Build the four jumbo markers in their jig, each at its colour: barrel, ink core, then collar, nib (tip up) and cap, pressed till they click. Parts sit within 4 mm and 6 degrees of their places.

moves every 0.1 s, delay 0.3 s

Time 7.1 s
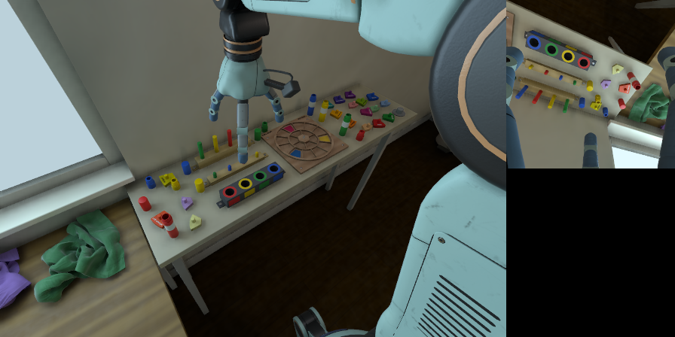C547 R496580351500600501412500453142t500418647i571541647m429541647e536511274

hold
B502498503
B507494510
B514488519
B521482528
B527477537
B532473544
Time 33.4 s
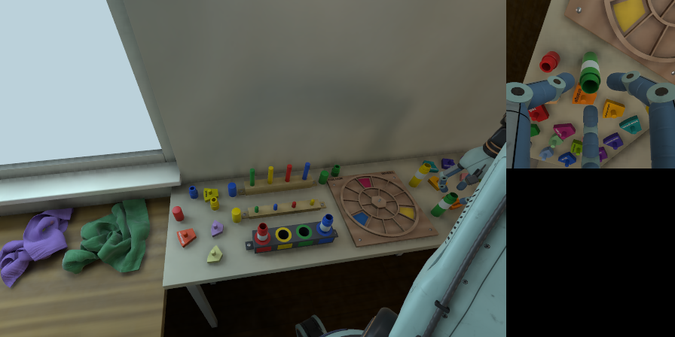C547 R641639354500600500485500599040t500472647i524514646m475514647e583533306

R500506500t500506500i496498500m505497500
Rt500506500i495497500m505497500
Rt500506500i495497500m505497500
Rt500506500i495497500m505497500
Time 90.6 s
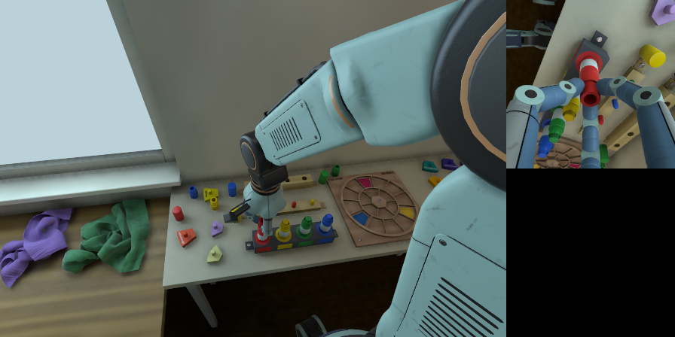C547 R506635329500600503485497599015t500484646i513508646m487507646e536510274

R498482502t500492500i508505500m492505500
R487479511t500495501i506503501m494504501
R476482521499500500500
R468494528
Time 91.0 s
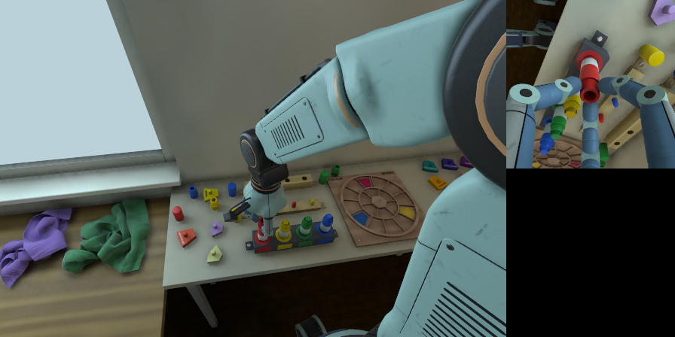C547 R506632329500600503485497599024t500479646i517510646m483509646e537510272

R464508531
R462516532499500500500
R464520531
R465524530
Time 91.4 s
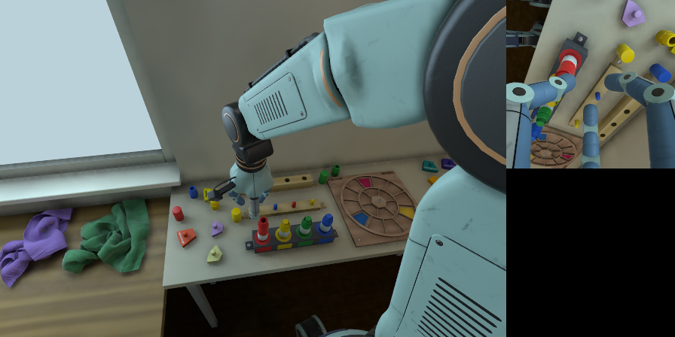C547 R497625337500600502485498599036t500474647i522513647m477513647e534511276

R468527528500500501500
R471529525
R477529520
R486524512
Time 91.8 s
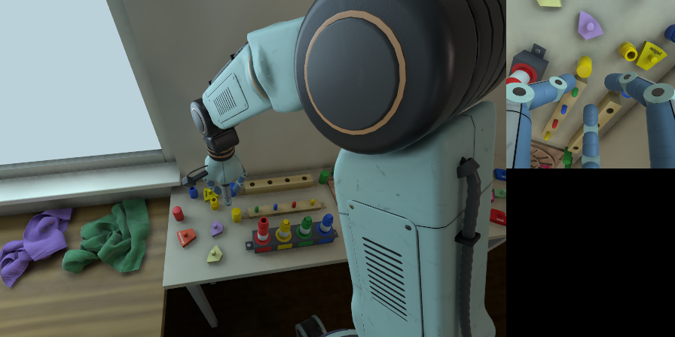C547 R481634351501600501486500599036t500474647i523513647m477513647e521520293

R492518507
R497510503500500500500
hold
hold
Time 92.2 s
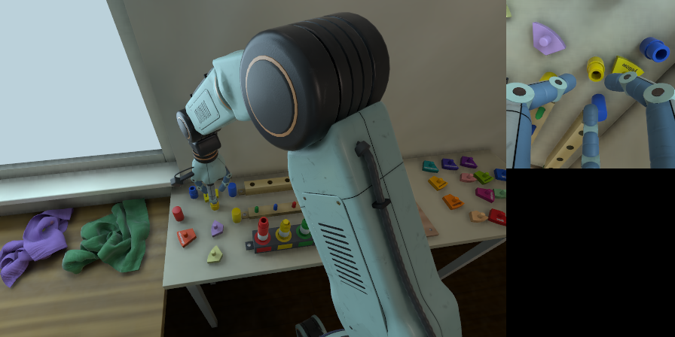C547 R470646359500600500485500599036t500474647i523513647m477513647e512530304

hold
R500504500
R500508500
R500512500
